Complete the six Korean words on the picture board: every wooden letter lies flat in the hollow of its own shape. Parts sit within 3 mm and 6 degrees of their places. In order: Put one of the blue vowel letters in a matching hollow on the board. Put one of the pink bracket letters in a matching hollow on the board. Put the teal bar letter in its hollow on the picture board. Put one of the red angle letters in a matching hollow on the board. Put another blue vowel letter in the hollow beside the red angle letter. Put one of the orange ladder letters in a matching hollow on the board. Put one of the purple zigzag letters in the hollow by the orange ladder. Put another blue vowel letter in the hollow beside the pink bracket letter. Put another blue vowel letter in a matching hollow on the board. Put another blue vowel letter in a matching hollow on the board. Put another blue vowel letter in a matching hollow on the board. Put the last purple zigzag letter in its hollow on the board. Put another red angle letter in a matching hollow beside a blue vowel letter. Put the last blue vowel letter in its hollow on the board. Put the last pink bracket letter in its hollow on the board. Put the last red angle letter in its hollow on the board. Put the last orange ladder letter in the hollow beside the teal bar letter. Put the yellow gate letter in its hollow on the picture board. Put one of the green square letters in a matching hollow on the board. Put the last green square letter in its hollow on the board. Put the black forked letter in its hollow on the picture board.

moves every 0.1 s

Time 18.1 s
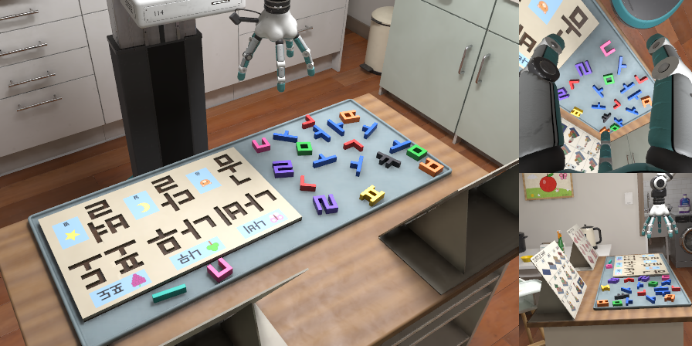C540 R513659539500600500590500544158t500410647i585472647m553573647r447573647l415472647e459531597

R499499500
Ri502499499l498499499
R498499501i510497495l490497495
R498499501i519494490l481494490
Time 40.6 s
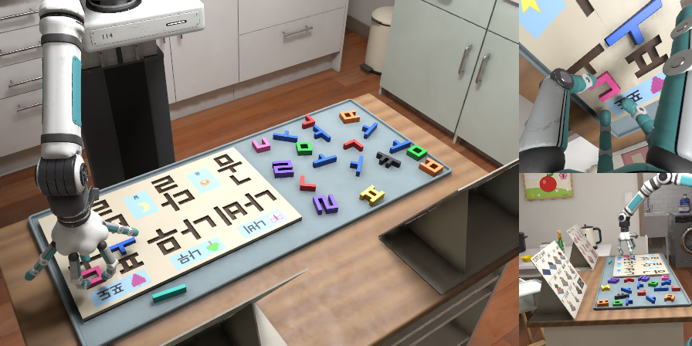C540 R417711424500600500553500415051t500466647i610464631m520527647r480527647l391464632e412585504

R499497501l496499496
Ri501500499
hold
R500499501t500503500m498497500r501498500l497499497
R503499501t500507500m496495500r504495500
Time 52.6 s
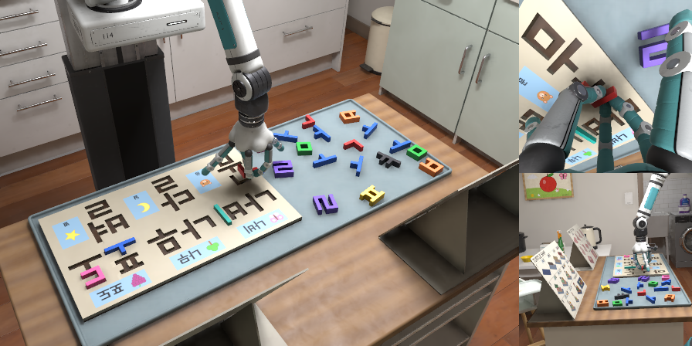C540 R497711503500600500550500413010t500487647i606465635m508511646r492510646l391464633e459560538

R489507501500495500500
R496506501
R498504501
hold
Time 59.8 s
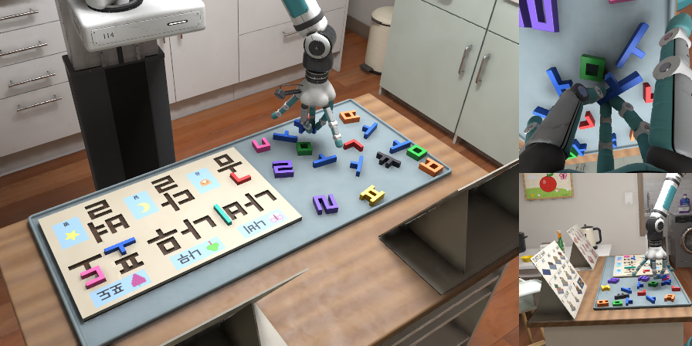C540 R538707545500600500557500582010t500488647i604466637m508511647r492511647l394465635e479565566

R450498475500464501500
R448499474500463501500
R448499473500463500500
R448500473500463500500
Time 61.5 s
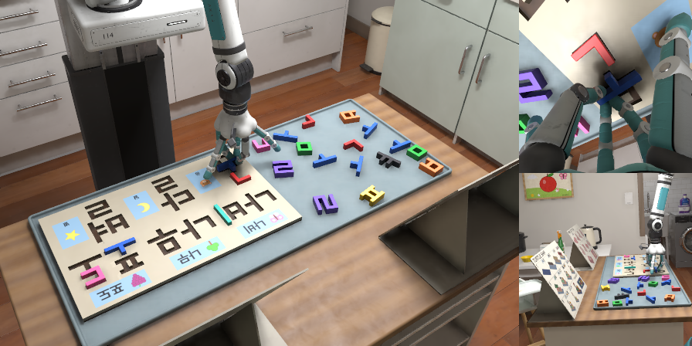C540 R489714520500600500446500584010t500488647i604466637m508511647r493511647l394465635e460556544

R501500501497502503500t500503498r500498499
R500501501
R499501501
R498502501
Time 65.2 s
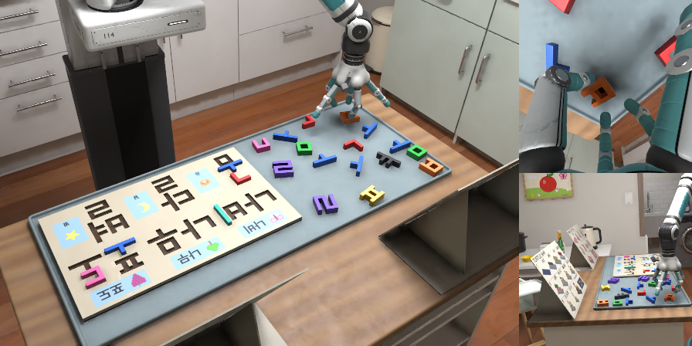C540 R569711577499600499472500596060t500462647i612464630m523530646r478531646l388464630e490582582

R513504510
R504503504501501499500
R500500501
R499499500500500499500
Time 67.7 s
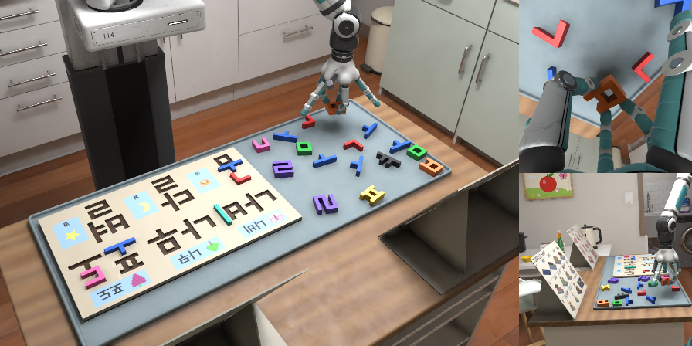C540 R556704568501600500480500598043t500472647i606466635m518525646r483525647l391465633e485571579

R448497460500508501500
R446499458500509501500
R445499458500510500500
R445499459499511500500
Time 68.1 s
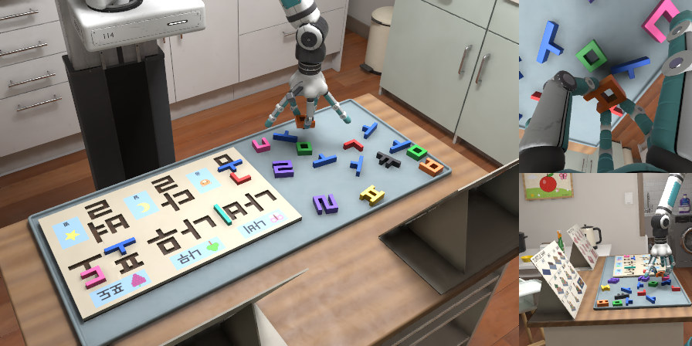C540 R533704549501600500494500600043t500472647i606466635m518525646r483525647l391465633e476560568

R446499459499511501500
R446499459500512501500
R446499459500513501500
R446499458499514501500i499500500r500497499
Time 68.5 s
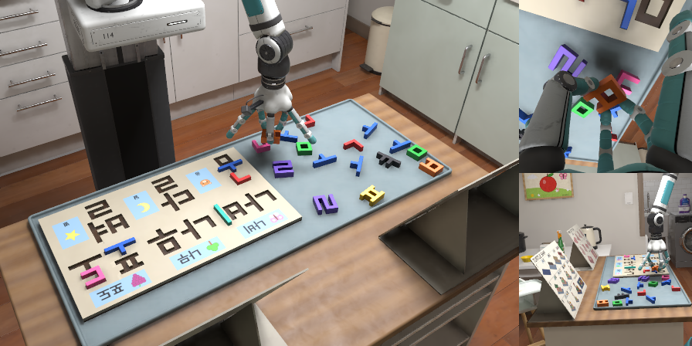C540 R509704532500600501513499599043t500472647i606466635m518525646r483525647l391465633e466553557

R446499458499514500500
R446499459500515500500
R446499459500516501500
R446499458499516501500
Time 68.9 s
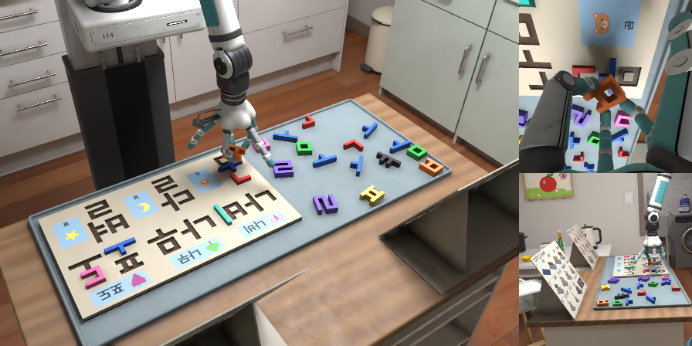C540 R485704514500600501536499593043t500471647i605466635m518525646r482524646l391465633e454550546

R446499458499517500500
R446499458499517500500
R445499458500517501500
R446499458500516501500
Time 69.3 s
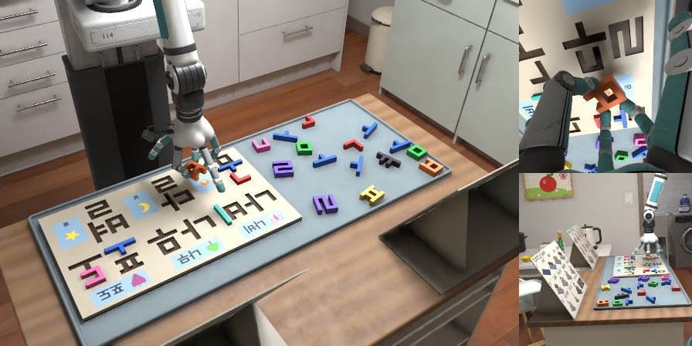C540 R461704495500600501559499581043t500471647i605466635m518525646r482524646l391465633e440549535

R446499458499516501500
R446500458499516501500
R447501458499515501500
R449504459499514501500
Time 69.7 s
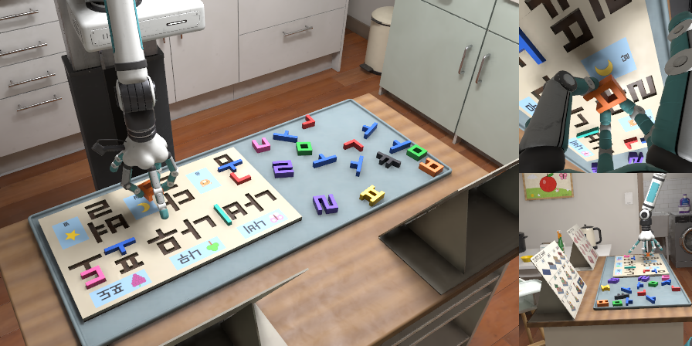C540 R440704480500600500574500567043t500471647i605466635m518525646r482524646l391465633e426552526

R453508463500513500500
R463511471500510500500
R473513479499506501500
R484513488499503501500
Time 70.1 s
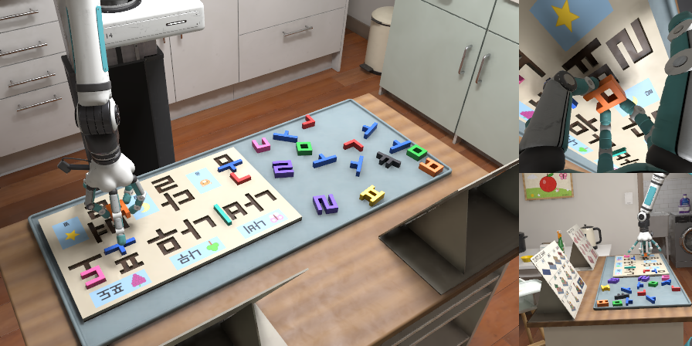C540 R423709467500600501584500555043t500471647i605466635m518525646r482524646l391465633e416559518

R493512495
R498509498
R500505500
R500502501
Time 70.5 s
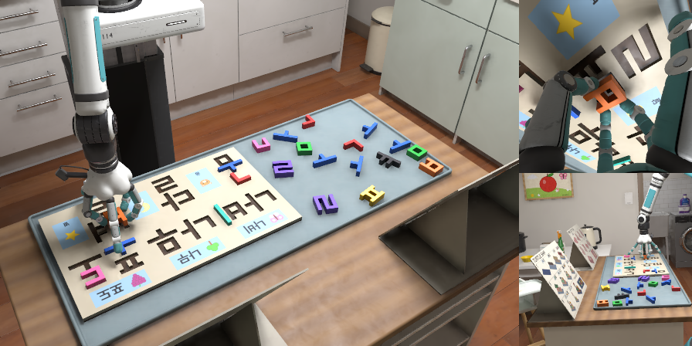C540 R421714465500600500584500554043t500471647i605466635m518525646r482524646l391465633e415562515

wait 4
R500499501
hold
R500499501
R500499501
hold
hold
R500500501
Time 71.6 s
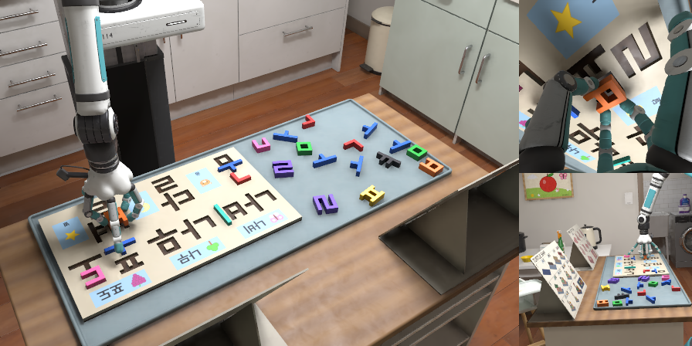C540 R422714465500600500584500554043t500471647i605466635m518525646r482524646l391465633e416562515

R500501500
R499503500
R499505501
R499505501
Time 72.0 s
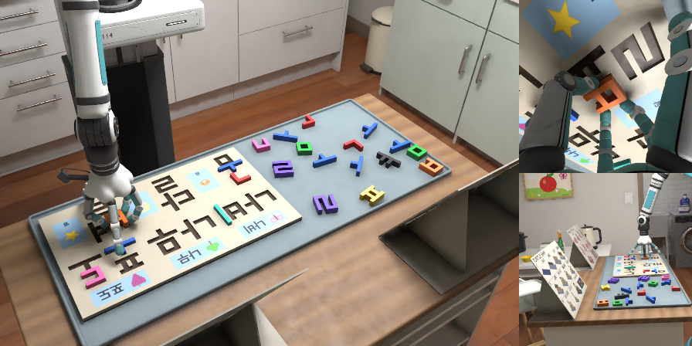C540 R422716465500600500584500554043t500471647i605466635m518525646r482524646l391465633e416564515

R500503500
R500501500
hold
R499500501
hold
Rt500502499m501498500r500498500
Rt500501500m500499500r500499500
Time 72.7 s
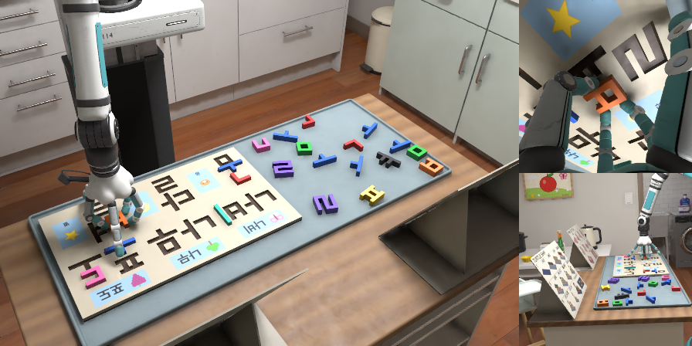C540 R422717465500600500584500554043t500472647i605466635m518525646r482524646l391465633e416564514

R499501501t500499500m500501500r500501500
Rm500501500
Rt500498500m501501500r499501500
Rt500498500r499501500
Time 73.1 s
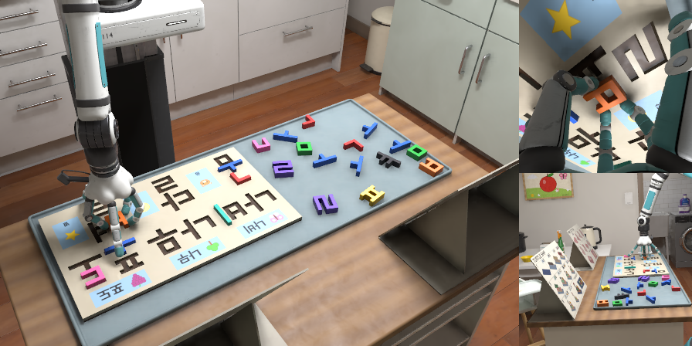C540 R422717465500600500584500554045t500471646i605466635m518525646r482525646l391465633e416565514

R500500501t500496500m503503500r497503500
R500496501t500490500i502499498m506507500r495507500l499500499
R500492501t500486500i505498496m509511500r492511500l498499498
R500486501500499500500t500489500i506498496l497499497
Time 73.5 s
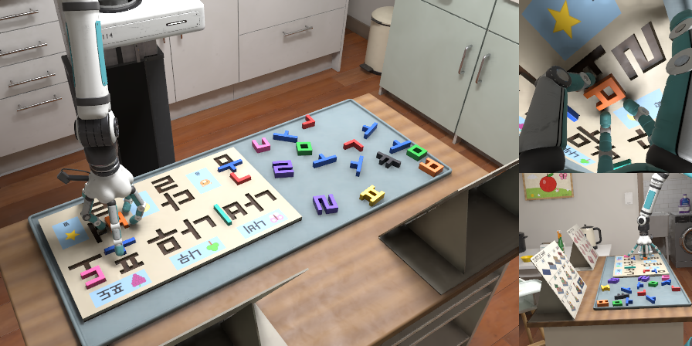C540 R422715465500600500584500554062t500461646i607465633m523532646r478531646l391465633e416563515

R503481501t500495500i505499496m503504500r497505500
R511480503500496500500l496499496
R520483505500493500500
R534489507500489500500i502499498
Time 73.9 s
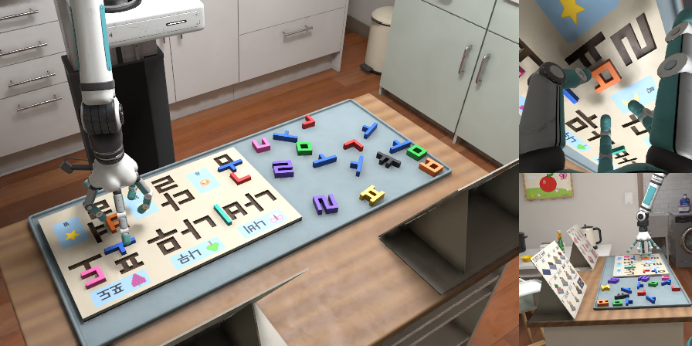C540 R427708466500600500581500559072t500456646i609465633m526536646r475536646l390465632e418558519

R548494508500485500500i502499498l498499498
R558498510500481500500t500501500
R563499512500479500500i504499496
R565499513500479499500i504499496l496499496
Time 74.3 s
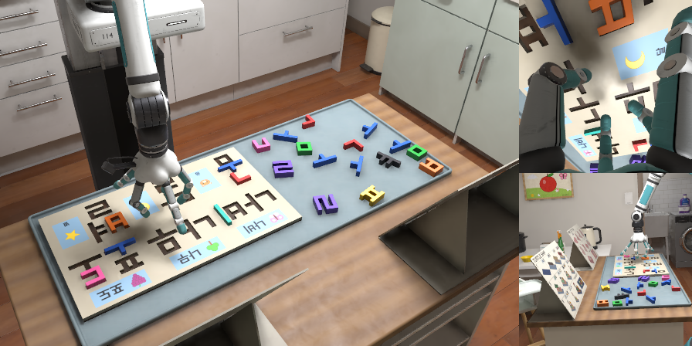C540 R447706469499600500565501576072t500456646i609465633m526536646r475536646l390464632e432558522

R566499512500480499500
R566499512500480499500
R566500512500480499500
R566499512501481499500
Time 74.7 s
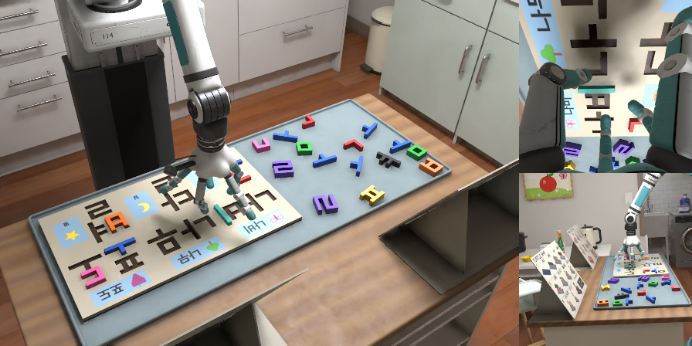C540 R477706474499600500538501592072t500457646i609465633m526536646r475536646l390465632e447562527

R565499512501482499500
R565499512500482499500
R565500512500483499500
R565502511500484499500
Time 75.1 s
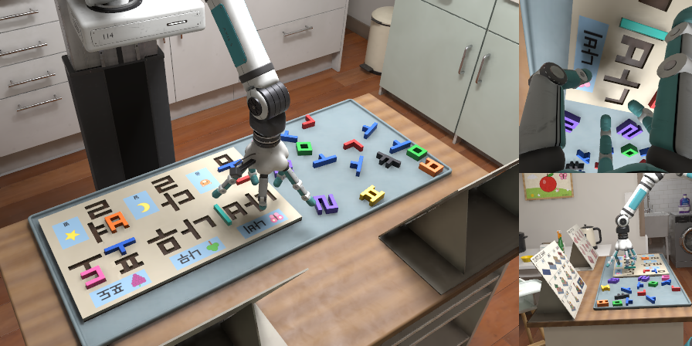C540 R510707479499600500508500600072t500457646i609465633m526536646r475536646l390465632e461571531

R564504511500484499500
R559506511500486499500
R551507510500489499500
R537507507500492499500
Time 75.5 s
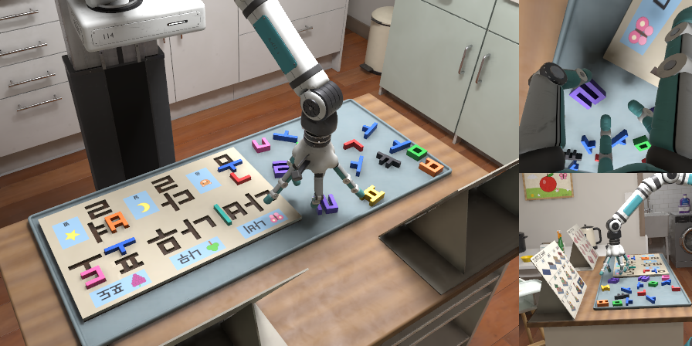C540 R537710483499600500487499599072t500457646i609465633m526536646r475536646l390465632e473586535

R523507504499494499500
R511505502
R504502501500499499500
hold
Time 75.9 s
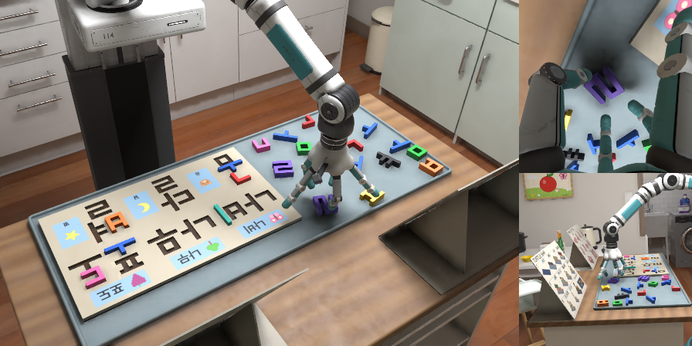C540 R544712484499600500481500598072t500457646i609465633m526536646r475536646l390465632e476593536

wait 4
R498499500
hold
hold
hold
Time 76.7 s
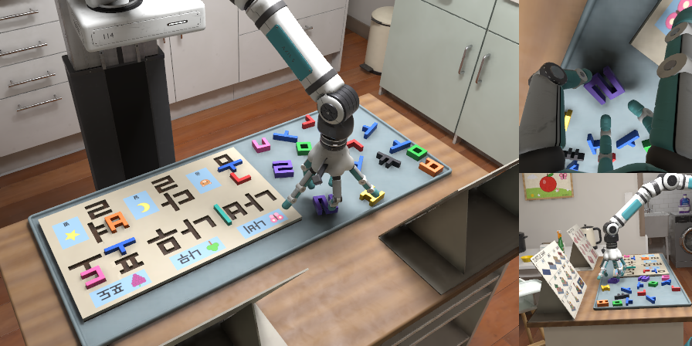C540 R544712484500600500481500598072t500457646i609465633m526536646r475536646l390465632e476593536

R498504501t500503500m499498500r501498500l497499497
R498510501t500504500m498497500r502497500
R498512500t500504501m498497501r502497501
R499510500t500504501m498497501r502497501
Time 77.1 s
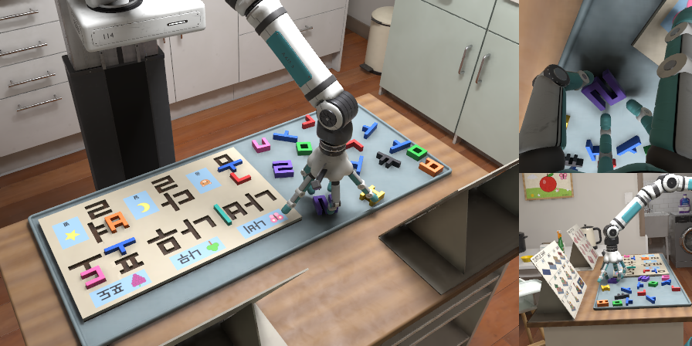C540 R544717484500600500481500598065t500461647i609465633m524533647r476533647l390464632e476596535

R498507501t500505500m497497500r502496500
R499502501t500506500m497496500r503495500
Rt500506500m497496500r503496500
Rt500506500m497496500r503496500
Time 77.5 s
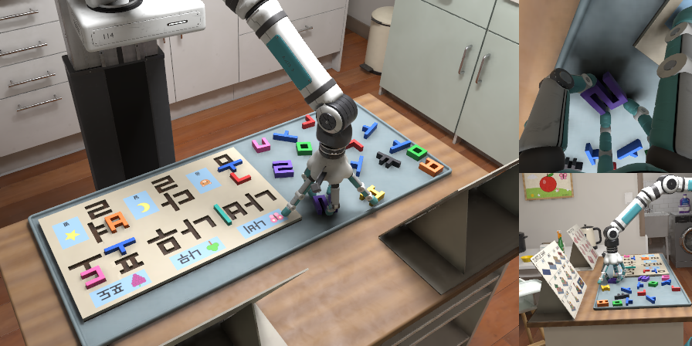C540 R544718484500600500481500598055t500466648i609465633m521530647r479529647l390464632e477598535

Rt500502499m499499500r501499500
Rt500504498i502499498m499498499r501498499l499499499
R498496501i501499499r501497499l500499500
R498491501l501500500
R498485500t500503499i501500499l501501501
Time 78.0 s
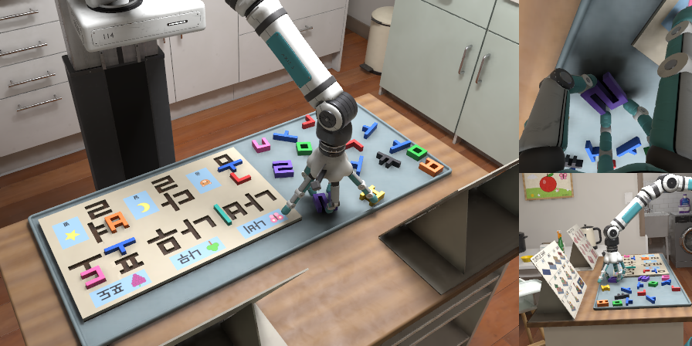C540 R544716484500600500481500598055t500467647i609465633m521530647r479530647l391464632e476596535

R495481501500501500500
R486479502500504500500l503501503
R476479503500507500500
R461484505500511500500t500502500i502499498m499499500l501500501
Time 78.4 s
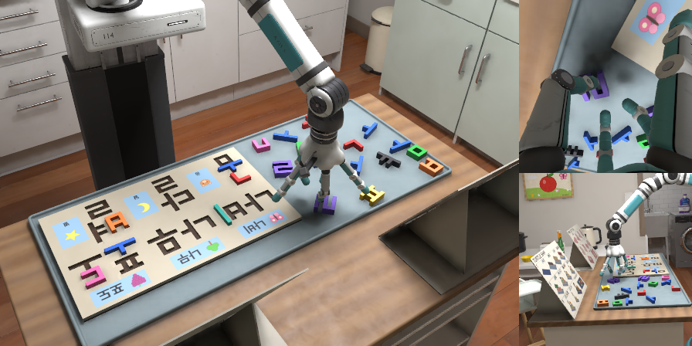C540 R538709485500600500487500599050t500469646i607466635m520528646r480527646l392465634e473585536

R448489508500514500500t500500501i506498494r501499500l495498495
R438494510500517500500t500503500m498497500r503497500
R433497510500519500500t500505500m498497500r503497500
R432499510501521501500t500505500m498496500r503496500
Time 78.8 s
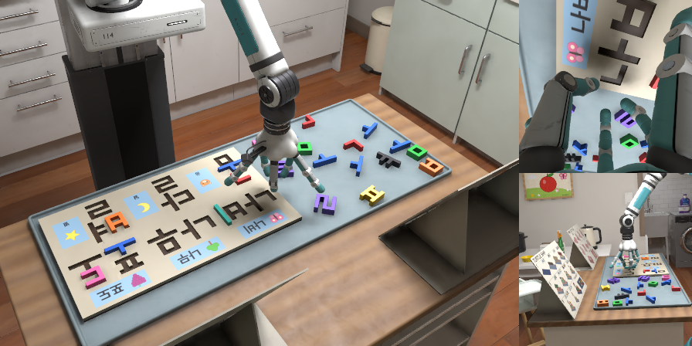C540 R509706490501600499516500599043t500474646i608465633m518525646r482524646l391464632e463567536

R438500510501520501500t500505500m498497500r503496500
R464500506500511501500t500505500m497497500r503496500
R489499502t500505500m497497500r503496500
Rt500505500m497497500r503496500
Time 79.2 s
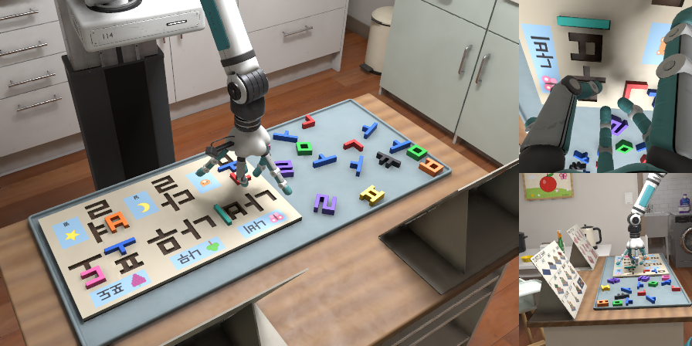C540 R497706492500600500530500596032t500480647i608465633m515522646r486520647l391464632e456560535

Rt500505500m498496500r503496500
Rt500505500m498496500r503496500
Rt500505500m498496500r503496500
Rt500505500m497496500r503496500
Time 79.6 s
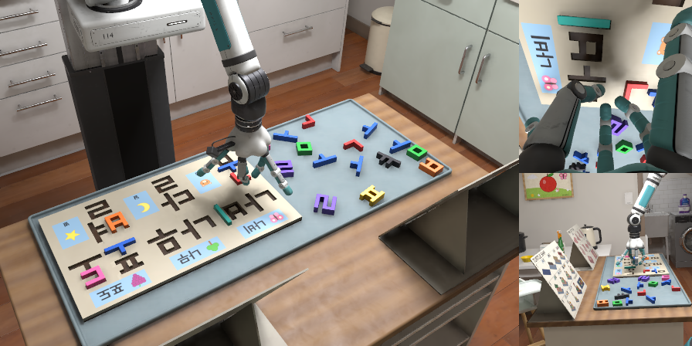C540 R497706492500600500529500596020t500486647i608465633m513517647r489515647l391464632e456560535

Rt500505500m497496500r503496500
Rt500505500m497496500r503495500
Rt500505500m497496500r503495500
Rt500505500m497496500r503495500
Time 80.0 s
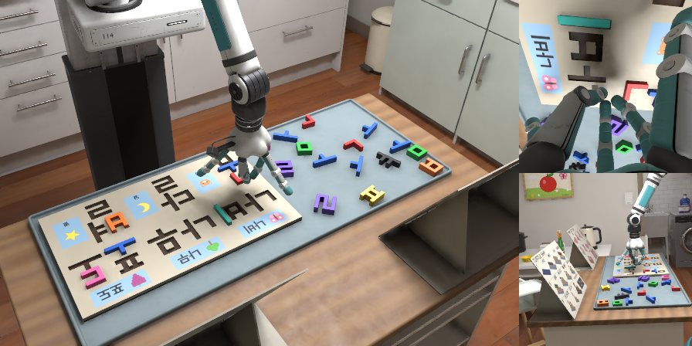C540 R497706492499600500529500596008t500492647i608465633m510513647r492510647l391464632e456560535

Rt500505500m497496500r504495500
Rm497496500r504494501
R500499500t500493500m499499500r499502499
R503499500t500489499m502503499r496506498l496499496
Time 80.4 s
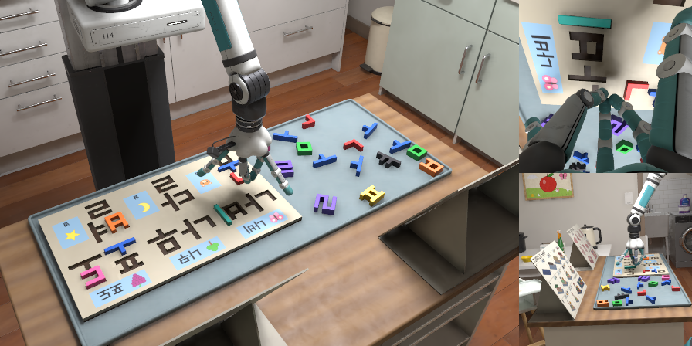C540 R497706492499600500529500596005t500491647i608465633m508510647r494507648l391464632e456560535

R513499499500499500500t500487499m504506499r493512500
R528500496500498500500t500488500m505509500r493511500
R544501493500498499500t500489500m506510500r493510500
R558503492500497499500t500489500m507510500r493509499
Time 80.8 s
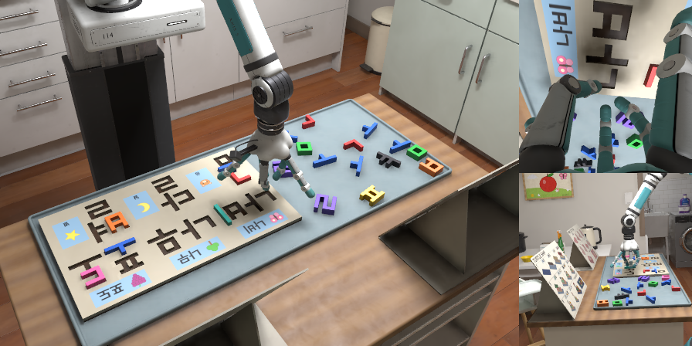C540 R512707489500600500527500596032t500476647i608465633m514519646r486520647l390464632e462566536

R564505491500497500500t500489500m507509500r493509500
R563507491500498500500t500489500m507509500r493509500
R554508492t500489500m507510500r493509500
R541507495499499498500t500490500m507509500r494509500
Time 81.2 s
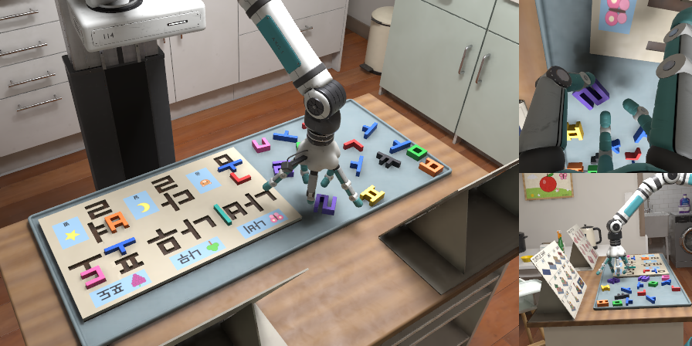C540 R538711485499600500524500597060t500462647i608465633m522531646r478530647l390464632e473585536

R527506497
R513504498
R503502499
hold
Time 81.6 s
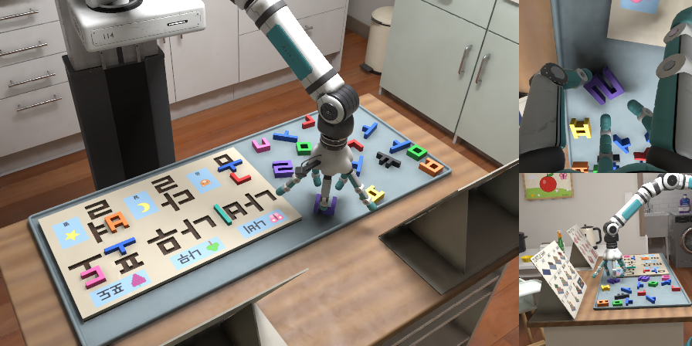C540 R544712484500600500523500597071t500457647i608465633m526535646r475535647l390464632e476593536

R499499500500500500500
hold
hold
R499504501t500503500m498498500r502497500l497499497
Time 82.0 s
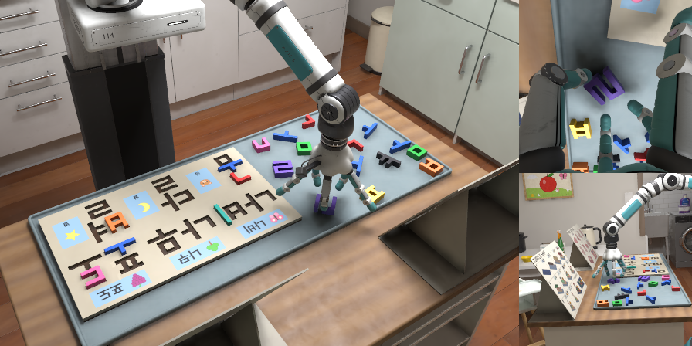C540 R544713484500600500523500597071t500457647i608465633m526535646r475535647l390464632e476593536

R499510501t500505500m497497500r503496500
R499512501t500505500m497497500r503496500
R499511501t500505500m498496500r503496500
R499507501t500505500m498496500r503496500
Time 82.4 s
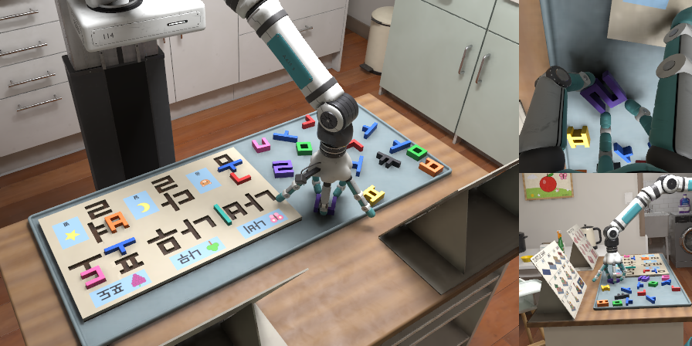C540 R544718484500600500523500597060t500463647i608465633m523532646r478531647l390464632e477597535

Rt500505500m498496500r503496500
Rt500505500m497497500r503496500
R498499500t500500499m499499501r500499500
Rt500503499i503499497m499499500r501497499l498499498
Ri502499498m500499499l499500499
R499495501t500504499m500498499l501500500
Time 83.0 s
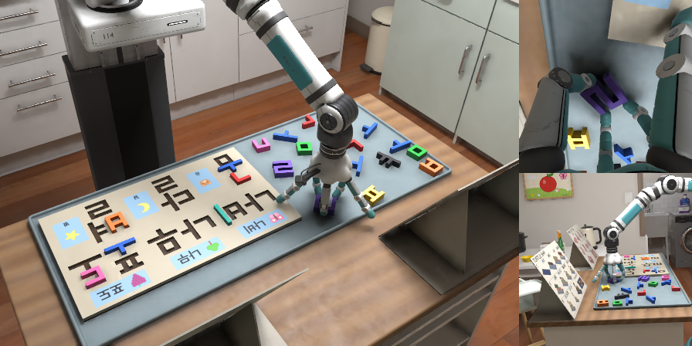C540 R544718484500600500523500597054t500466647i608465634m521529647r480528647l390464632e477598535

R498490501i501499499
R497484501
R494480500
R484478499500501500500
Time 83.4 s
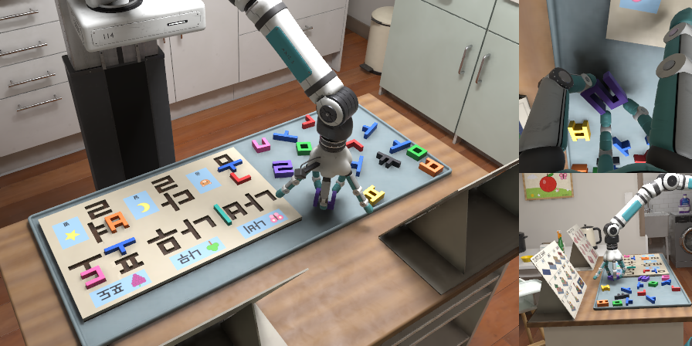C540 R543713484500600500523500597054t500466647i607465634m521529646r480528647l395466636e476592536

R472478498500502500500
R456482497500504500500
R442488497501505500500
R434494496501506500500
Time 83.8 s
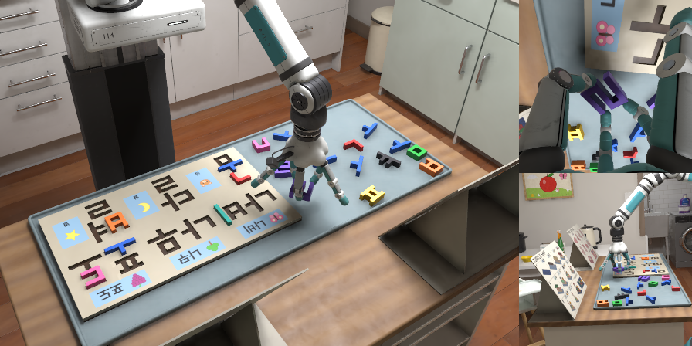C540 R526706483500600500529500596054t500466647i607465634m521529646r480528647l395466636e467576534

R431497495500507500500
R431499496500508501500
R431499496500509501500
R431499496500510500500
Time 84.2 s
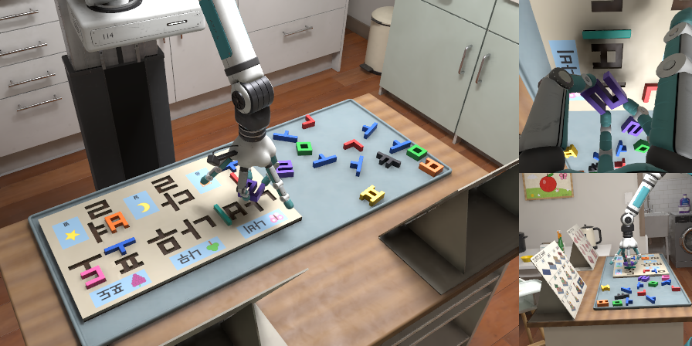C540 R496705482500600500540500592054t500466647i607465634m521529646r480528647l395466636e454563531

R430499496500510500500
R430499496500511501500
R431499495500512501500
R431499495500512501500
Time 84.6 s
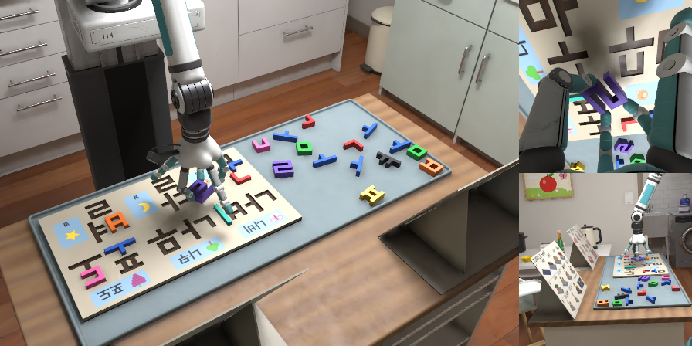C540 R465705480501600500555500584054t500466647i607465634m521529646r480528647l395466636e439556528

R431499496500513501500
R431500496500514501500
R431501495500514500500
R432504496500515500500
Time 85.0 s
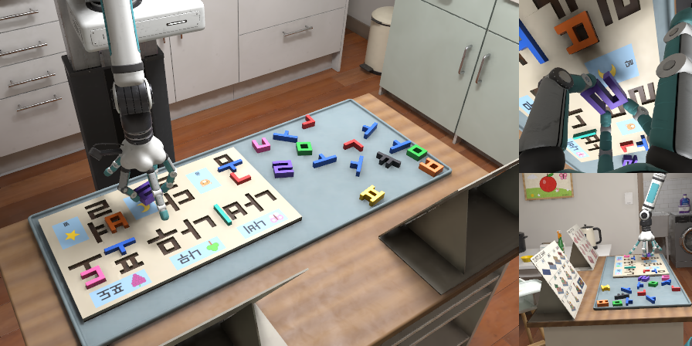C540 R435706479501600500571500570054t500466647i607465634m521529646r480528647l395466636e423552524

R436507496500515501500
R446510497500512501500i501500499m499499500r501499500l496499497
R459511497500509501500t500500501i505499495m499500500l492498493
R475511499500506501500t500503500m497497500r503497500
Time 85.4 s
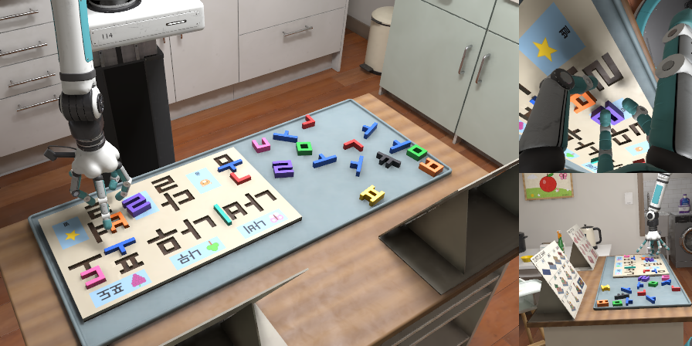C540 R411710477501600500583499556049t500469646i607465634m520527646r481526646l393465634e409555521

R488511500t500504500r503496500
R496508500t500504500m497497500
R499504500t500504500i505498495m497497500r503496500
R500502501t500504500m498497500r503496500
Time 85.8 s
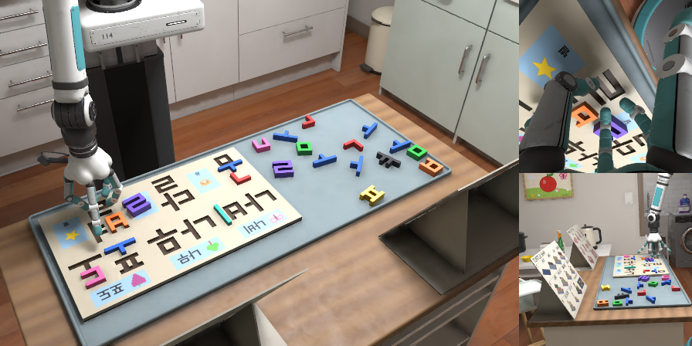C540 R408714477500600500584500554040t500474646i608465634m517524646r484522646l390464632e407557518

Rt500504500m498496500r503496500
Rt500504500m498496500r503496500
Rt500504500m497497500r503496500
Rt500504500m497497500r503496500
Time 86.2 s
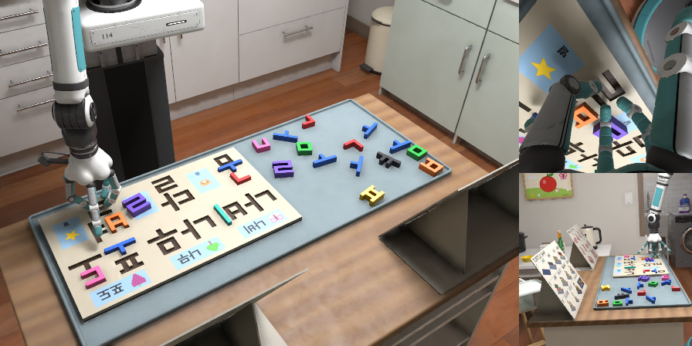C540 R408714477500600500584500554029t500479646i609464633m515520646r488517647l390464632e408558518

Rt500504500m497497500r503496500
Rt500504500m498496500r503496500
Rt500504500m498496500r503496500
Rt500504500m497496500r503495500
